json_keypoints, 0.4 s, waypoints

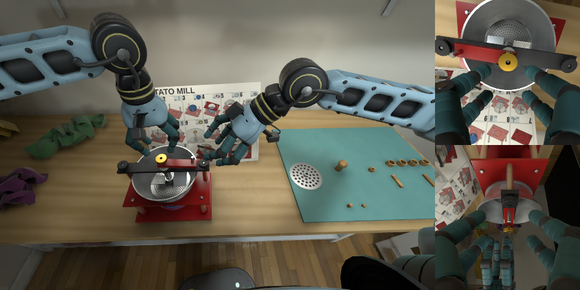R 388 -49 1099, 9 66 -74, -99 13 0, 50, tips 19 -33 131, 19 33 131, -19 33 131, -19 -32 131. L 422 83 1099, 0 0 -100, 0 100 0, 39, tips 18 28 131, 19 -27 131, -19 -27 131, -19 27 131. Base. Camera 131 -13 1410, 64 -11 -76, -16 -99 0
{"right": {"points": [377.5, -128.6, 1188.5, 422.7, -53.6, 1099.2, 353.2, -44.7, 1099.0], "thumb": [18.7, -33.4, 131.1], "index": [18.6, 32.9, 130.8], "middle": [-18.6, 32.9, 130.9], "ring": [-18.6, -32.4, 130.7]}, "left": {"points": [421.6, 83.1, 1219.0, 421.6, 112.7, 1099.1, 421.8, 53.9, 1099.0], "thumb": [18.5, 27.6, 131.0], "index": [18.6, -27.5, 131.2], "middle": [-18.6, -27.1, 131.2], "ring": [-18.6, 27.3, 131.2]}, "base": [0.0, 0.0, 0.000]}

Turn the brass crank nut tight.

{"right": {"points": [378.0, -121.7, 1182.6, 423.5, -46.7, 1093.5, 353.5, -37.8, 1093.3], "index": [18.6, 33.6, 130.7], "middle": [-18.6, 33.1, 130.8], "ring": [-18.6, -32.1, 130.6]}, "left": {"points": [421.3, 84.5, 1213.4, 421.3, 114.5, 1093.5, 421.4, 55.1, 1093.3], "thumb": [18.5, 27.9, 131.6], "index": [18.6, -27.8, 131.2], "middle": [-18.6, -27.5, 131.3], "ring": [-18.6, 27.6, 131.3]}, "base": [0.0, -0.1, 0.000]}
